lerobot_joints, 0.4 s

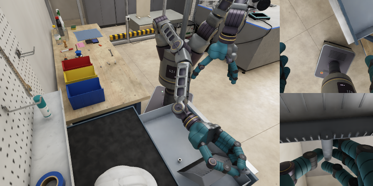R joints -34 99 -61 35 -20 -45 -28, 1082 411 1085, 64 76 -3, -76 65 3, 16, tips 0 -20 230, 37 12 234, 0 24 234, -37 -2 228. L joints -20 9 -21 115 -20 58 116, 539 290 1144, 0 0 -100, 29 -96 0, 202, tips 0 120 232, 37 -117 234, 0 -117 234, -37 -117 234. Torso joints 106. Camera 1485 149 1741, -70 -26 -66, -35 94 0
{"right_j1.pos": -33.7, "right_j2.pos": 98.5, "right_j3.pos": -61.2, "right_j4.pos": 35.5, "right_j5.pos": -20.0, "right_j6.pos": -45.0, "right_j7.pos": -28.1, "right_grip.pos": 8, "right_thumb_x.pos": 0.0, "right_thumb_y.pos": -19.7, "right_thumb_z.pos": 230.0, "right_index_x.pos": 36.8, "right_index_y.pos": 11.7, "right_index_z.pos": 233.8, "right_middle_x.pos": 0.0, "right_middle_y.pos": 24.1, "right_middle_z.pos": 234.3, "right_ring_x.pos": -36.8, "right_ring_y.pos": -2.4, "right_ring_z.pos": 227.8, "left_j1.pos": -19.6, "left_j2.pos": 8.6, "left_j3.pos": -21.4, "left_j4.pos": 115.1, "left_j5.pos": -20.3, "left_j6.pos": 57.8, "left_j7.pos": 116.1, "left_grip.pos": 100, "left_thumb_x.pos": 0.0, "left_thumb_y.pos": 119.6, "left_thumb_z.pos": 231.8, "left_index_x.pos": 36.8, "left_index_y.pos": -116.9, "left_index_z.pos": 234.5, "left_middle_x.pos": 0.0, "left_middle_y.pos": -116.9, "left_middle_z.pos": 234.5, "left_ring_x.pos": -36.8, "left_ring_y.pos": -116.9, "left_ring_z.pos": 234.5, "t1.pos": 106.4}

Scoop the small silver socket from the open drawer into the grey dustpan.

{"right_j1.pos": -34.4, "right_j2.pos": 97.8, "right_j3.pos": -61.7, "right_j4.pos": 36.6, "right_j5.pos": -21.1, "right_j6.pos": -45.0, "right_j7.pos": -26.9, "right_grip.pos": 0, "right_thumb_x.pos": 0.0, "right_thumb_y.pos": 0.1, "right_thumb_z.pos": 221.3, "right_index_x.pos": 36.9, "right_index_y.pos": 1.7, "right_index_z.pos": 228.5, "right_middle_x.pos": 0.0, "right_middle_y.pos": 2.3, "right_middle_z.pos": 226.3, "right_ring_x.pos": -36.9, "right_ring_y.pos": -2.3, "right_ring_z.pos": 227.8, "left_j1.pos": -19.5, "left_j2.pos": 8.1, "left_j3.pos": -21.1, "left_j4.pos": 114.7, "left_j5.pos": -20.3, "left_j6.pos": 58.7, "left_j7.pos": 116.1, "left_grip.pos": 100, "left_thumb_x.pos": 0.0, "left_thumb_y.pos": 119.6, "left_thumb_z.pos": 231.8, "left_index_x.pos": 36.8, "left_index_y.pos": -116.9, "left_index_z.pos": 234.5, "left_middle_x.pos": 0.0, "left_middle_y.pos": -116.9, "left_middle_z.pos": 234.5, "left_ring_x.pos": -36.8, "left_ring_y.pos": -116.9, "left_ring_z.pos": 234.5, "t1.pos": 92.7}
